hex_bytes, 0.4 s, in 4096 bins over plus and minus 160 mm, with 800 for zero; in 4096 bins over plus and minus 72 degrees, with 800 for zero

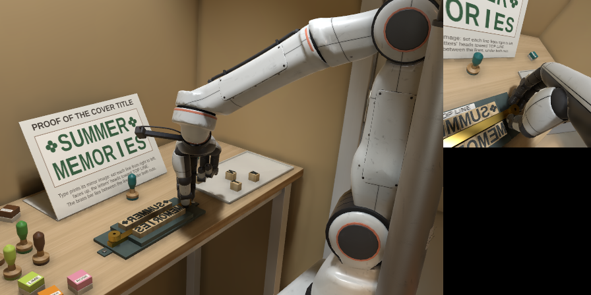R -62 534 1004, 0 100 -1, -2 1 100, 19, tips 21 46 176, 34 86 178, 9 87 178, -14 57 94, -31 56 85. Base. Camera 571, 2 37 93, 100 -5 0

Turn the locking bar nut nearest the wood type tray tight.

80E7FF80B8077FDB26FF38118C77BD7EE7A57D87F57B67D38018007B880F80E7C3800800800
